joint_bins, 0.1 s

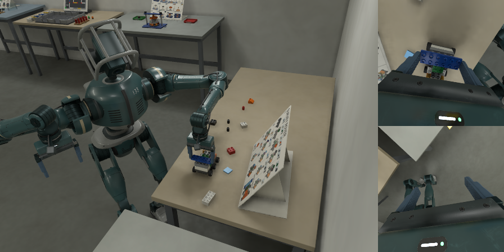R joints 140 69 -110 104 -66 112 -143, 369 -361 306, 0 0 -100, 0 -100 0, 110. L joints 99 42 -100 102 95 -85 1, 459 175 97, 0 0 -100, -86 -52 0, 95. Torso joints 304. Base. Camera 1295 -411 996, -69 44 -58, 58 81 -7

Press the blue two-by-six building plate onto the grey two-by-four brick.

128 128 128 128 128 128 128 255 127 128 128 128 127 129 128 197 128 128 128 128
